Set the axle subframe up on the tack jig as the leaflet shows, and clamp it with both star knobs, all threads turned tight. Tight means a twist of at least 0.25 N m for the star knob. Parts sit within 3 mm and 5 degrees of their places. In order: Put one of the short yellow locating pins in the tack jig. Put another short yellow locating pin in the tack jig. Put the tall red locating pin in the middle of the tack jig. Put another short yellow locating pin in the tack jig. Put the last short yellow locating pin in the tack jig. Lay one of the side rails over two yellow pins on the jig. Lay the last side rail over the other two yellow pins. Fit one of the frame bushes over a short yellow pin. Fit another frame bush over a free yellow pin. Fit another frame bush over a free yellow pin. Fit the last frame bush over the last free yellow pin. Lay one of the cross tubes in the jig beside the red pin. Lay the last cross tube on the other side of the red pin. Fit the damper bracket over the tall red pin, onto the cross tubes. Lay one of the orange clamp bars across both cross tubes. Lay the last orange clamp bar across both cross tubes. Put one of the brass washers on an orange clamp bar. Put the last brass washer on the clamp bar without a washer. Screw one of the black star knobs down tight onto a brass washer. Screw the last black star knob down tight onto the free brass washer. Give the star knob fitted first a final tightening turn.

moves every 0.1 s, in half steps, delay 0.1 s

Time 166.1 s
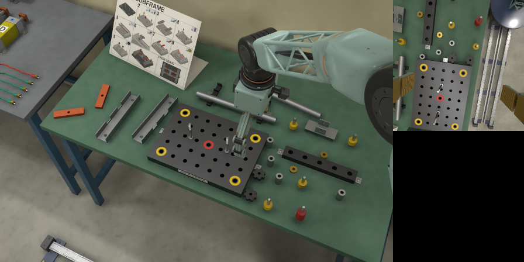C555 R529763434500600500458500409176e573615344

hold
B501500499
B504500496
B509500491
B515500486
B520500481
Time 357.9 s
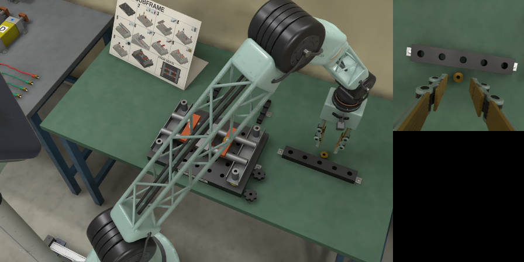C555 R603822460498600499409499542052e538651415

hold
hold
R500520500
R498540500
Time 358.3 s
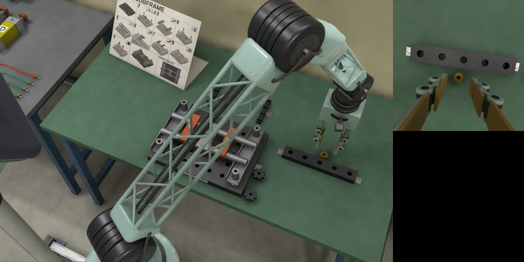C555 R603823460500600500409500542052e538651415

R500554502
R498548502
R500540500
R500530500
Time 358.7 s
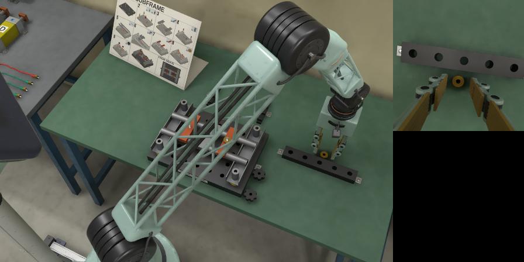C555 R603833460499600499409500542052e542656418

R500518498
hold
hold
R500500500500500500464
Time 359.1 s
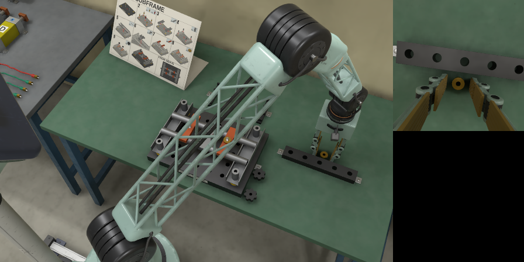C555 R603836460500600500409500542052e543659419

hold
hold
hold
hold
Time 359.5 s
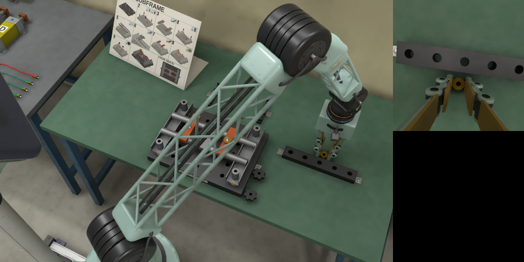C555 R603836460500600500409500542027e543659419

hold
hold
hold
R500478502
R498454502
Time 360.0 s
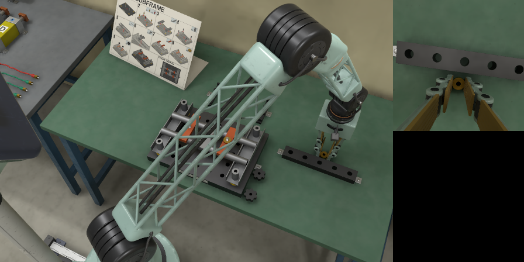C555 R603836460500600500409500542026e543659419

R494424500
R488408501
R474396502
R458400507
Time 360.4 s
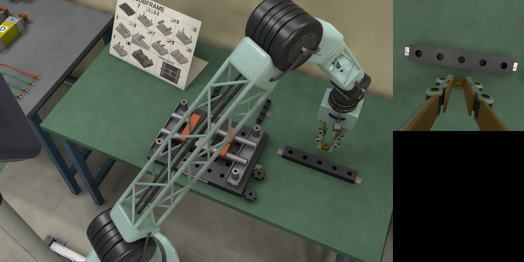C555 R601819460501600500409501542026e536650415

R437416510
R417434512
R401458513
R393472516
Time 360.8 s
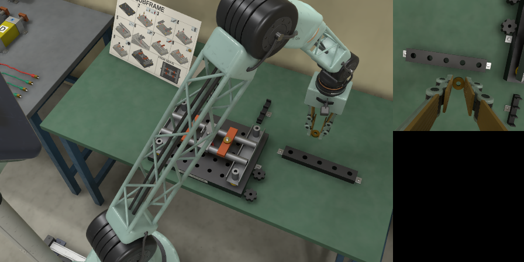C555 R587802462502600500409501542026e521636411

R389484516
R387488514
R387494514
R387496516
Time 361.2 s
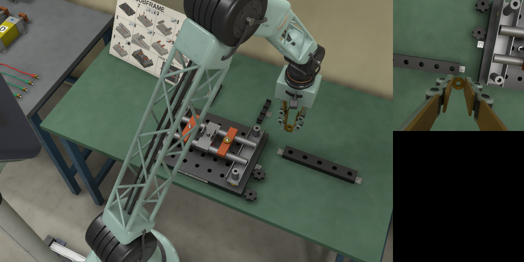C555 R563799466502600500409502542026e506627411

R387498516
R387498516
R387500514
R387502516
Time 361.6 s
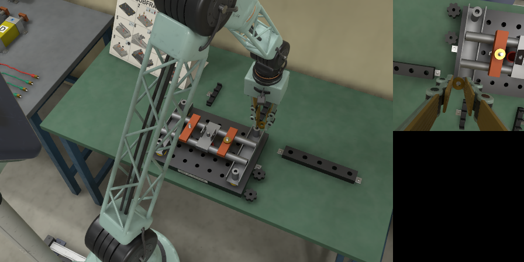C555 R539798469502600499409502542026e493622412

R387502516
R387502516
R387500514
R387502514
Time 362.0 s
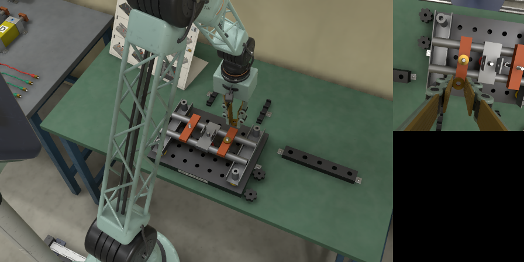C555 R516798472502600499409502542026e480618413

R387504514
R389506516
R393510514
R401514513
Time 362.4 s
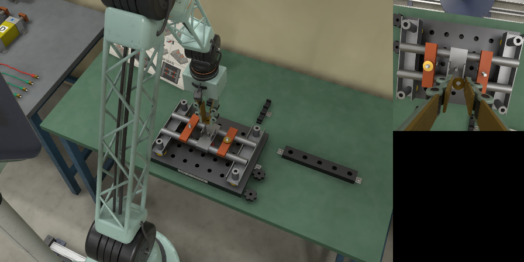C555 R492799475502600499409502542026e468616415

R424522509
R454524507
R480516503
R492506501
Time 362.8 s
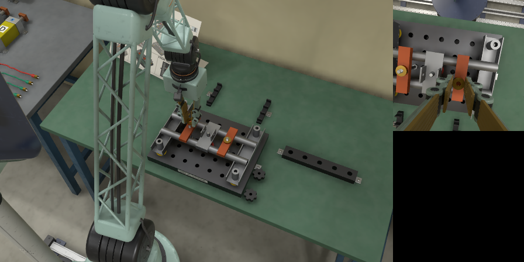C555 R478803477501600499409501542026e460617419

hold
hold
R502504500
R502510500
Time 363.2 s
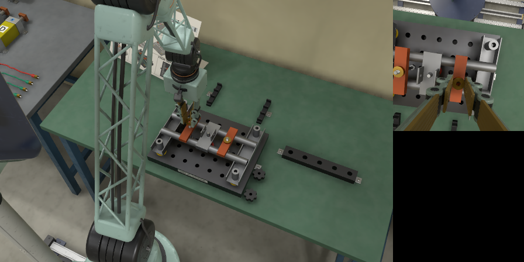C555 R478803477500600500409500542026e461617419

R500512502
R498512500
R500510500
R500512500
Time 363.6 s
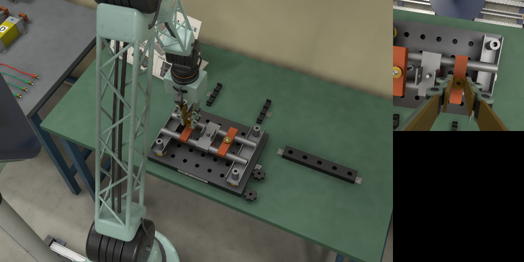C555 R478806477500600500409500542026e462619422

R500518500
R500524500
R500520500
R500512500
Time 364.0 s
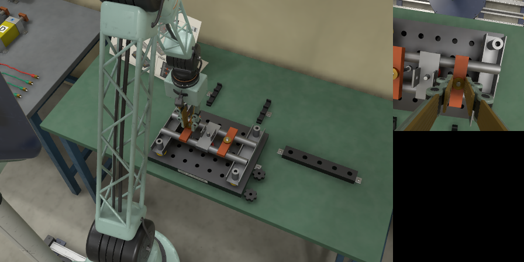C555 R478810477500600499409500542026e463620425

hold
hold
R500506500500500500512
hold
